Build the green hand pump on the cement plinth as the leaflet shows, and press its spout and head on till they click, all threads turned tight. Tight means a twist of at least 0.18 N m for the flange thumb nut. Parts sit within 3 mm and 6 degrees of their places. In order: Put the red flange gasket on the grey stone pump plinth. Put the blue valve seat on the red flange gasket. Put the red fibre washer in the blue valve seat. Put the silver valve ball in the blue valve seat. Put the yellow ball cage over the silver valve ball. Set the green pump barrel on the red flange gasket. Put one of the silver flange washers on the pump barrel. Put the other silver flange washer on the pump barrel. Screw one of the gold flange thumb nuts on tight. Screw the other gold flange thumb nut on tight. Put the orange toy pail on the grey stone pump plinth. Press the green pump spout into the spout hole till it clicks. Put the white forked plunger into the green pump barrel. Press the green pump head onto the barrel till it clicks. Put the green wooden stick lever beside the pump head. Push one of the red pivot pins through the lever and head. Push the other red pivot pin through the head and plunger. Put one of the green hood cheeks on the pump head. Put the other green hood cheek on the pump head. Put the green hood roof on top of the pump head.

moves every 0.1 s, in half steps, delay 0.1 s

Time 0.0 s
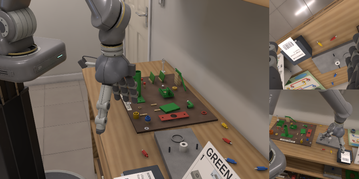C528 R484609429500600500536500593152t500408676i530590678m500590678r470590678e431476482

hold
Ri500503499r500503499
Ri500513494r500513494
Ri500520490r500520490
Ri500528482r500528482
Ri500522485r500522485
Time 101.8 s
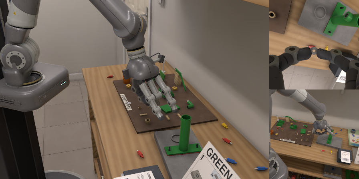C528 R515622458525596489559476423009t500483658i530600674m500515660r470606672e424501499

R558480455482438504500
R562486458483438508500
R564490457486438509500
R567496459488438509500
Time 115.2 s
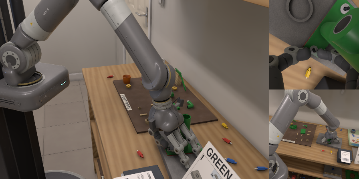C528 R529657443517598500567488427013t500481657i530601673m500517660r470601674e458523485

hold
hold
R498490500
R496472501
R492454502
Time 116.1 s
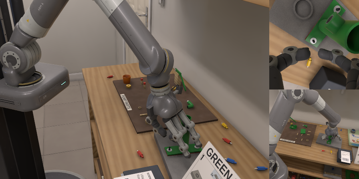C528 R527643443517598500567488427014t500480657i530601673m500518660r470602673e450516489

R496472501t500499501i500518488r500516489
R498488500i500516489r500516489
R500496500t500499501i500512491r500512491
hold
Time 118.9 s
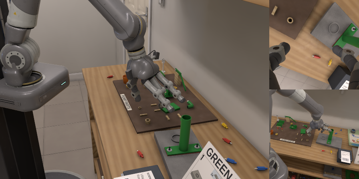C528 R513627478526597500570482431088t500437676i530625657m500548678r470625657e421500502

R487516591494488499500t500510500m500488500
R489516590494490499500t500510500m500488500
R489518590492490502500t500510500m500488500
R489518590492488502500t500512500m500495500
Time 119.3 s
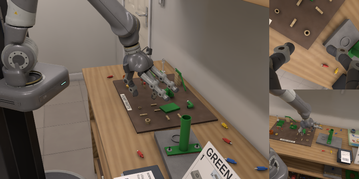C528 R510631498526597497575478438064t500447676i530625657m500534678r470625657e418499506

R489518590493488504500t500512500m500495500
R489516590493490506500t500512500m500496500
R489516590493490508500t500512500
R489518590493490508500t500512500m500498500
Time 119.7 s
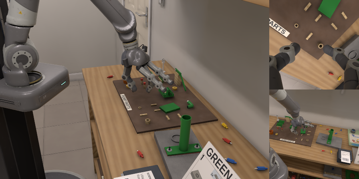C528 R507635518523597493581477446045t500460676i530625657m500529678r470625657e420500513

R489518590492488508500t500502500i500499501m500495499r500499501
R489516590492488510500t500507498i500496504m500486496r500495505
R489518590492490512500t500502500i500499500m500498500r500500501e524518552
R491518590493490514500t500509498i500498502m500492497r500497503
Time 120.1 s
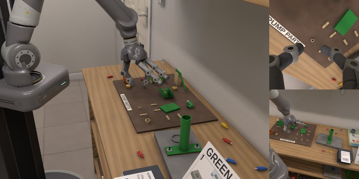C528 R504638538516598488587480454029t500467675i530623659m500520676r470623659e424503523

R491518590493490514500t500502501i500503497m500508502r500502498
R489518588493490514500
R489518588493488514500t500499501i500504496
R488520585493490514500i500504496r500504497
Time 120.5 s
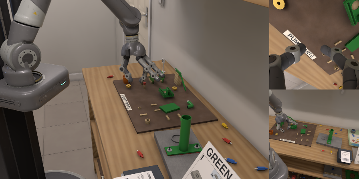C528 R501642557507598483592487462034t500470676i530622659m500526678r470622660e431509535

R487522581493490516500
R487522570493490514500r500502498
R487522560495490513500r500501499
R486522550496490511500
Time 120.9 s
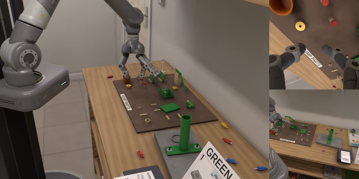C528 R498647573498597477595495470035t500470676i530622660m500527678r470625657e437517545

R484522540496492509500
R486520530497496507500
R488518521
R492512512500500502500
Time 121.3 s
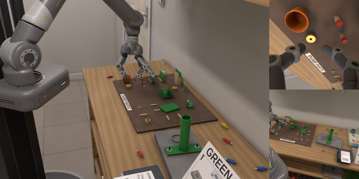C528 R495652580494597475596499474035t500470676i530622660m500527678r470625657e439522551

R495504505
hold
R500500498
hold
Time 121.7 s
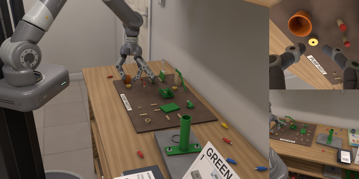C528 R494653581493597475596500474035t500470676i530622660m500527678r470625657e440523551

hold
R497512497
R496526493
R496532493502502500500
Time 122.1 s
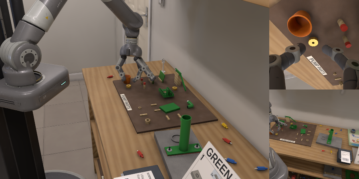C528 R494655580493597475596500474035t500470676i530622660m500527678r470625657e440523552

R496530493
R496524493
R499516494t500504500i500503497m500496500
R502508498t500505500m500495500
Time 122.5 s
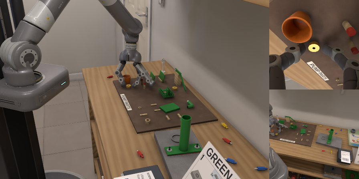C528 R493661579493597476596500473034t500470676i530622660m500527678r470625657e442525552

Rt500505500
Rt500505500m500495500
Rt500505500m500495500
Rt500505500m500495500
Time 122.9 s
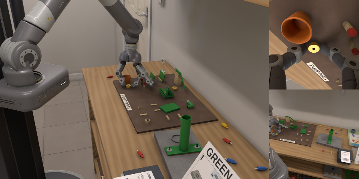C528 R493661579493597476596500473024t500474676i530621660m500521678r470625657e442525552

Rt500506500m500499500
Rt500503499i500503497m500497499r500499501
Rt500505498i500501499m500492497r500495504
Rt500507497i500496503m500487495r500493506
Ri500493505r500493506
